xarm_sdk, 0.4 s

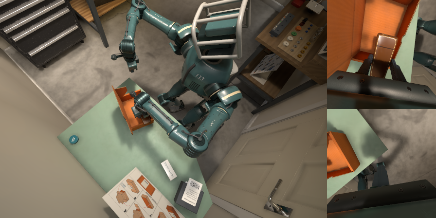R 390 -222 131, 0 -1 -100, -9 -100 1, 0. L 437 64 111, 1 0 -100, -100 -1 -1, 48. Base. Camera 517 336 981, -22 -27 -94, -90 43 8
right.set_servo_cartesian([390.3, -222.1, 131.1, 179.6, 0.0, -5.2])
right.set_gripper_position(0)
left.set_servo_cartesian([436.7, 64.4, 111.1, -179.6, -0.1, -89.2])
left.set_gripper_position(370)
base.move(0.0, 0.0, 0.0)

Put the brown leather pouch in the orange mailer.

right.set_servo_cartesian([390.5, -222.2, 131.3, 179.6, 0.0, -5.2])
left.set_servo_cartesian([448.4, 14.3, 102.2, -179.3, -0.5, -92.3])
left.set_gripper_position(357)
base.move(0.0, 0.1, 0.0)
